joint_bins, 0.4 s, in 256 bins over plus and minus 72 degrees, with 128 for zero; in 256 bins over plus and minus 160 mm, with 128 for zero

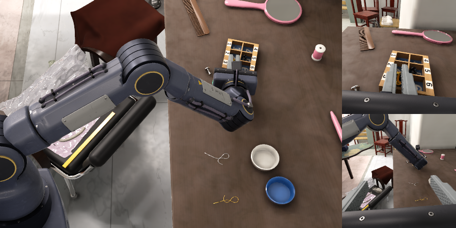R joints -9 22 -15 116 74 69 39, 423 -32 238, 12 97 -20, 99 -11 8, 110. L joints 10 66 -9 66 -103 69 -47, 627 515 35, 19 94 -29, 98 -19 0, 8. Torso joints 521. Camera 347 -272 1108, 7 50 -86, 99 -10 2

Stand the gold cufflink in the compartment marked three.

128 128 128 128 128 128 128 255 128 128 128 128 128 128 128 55 128
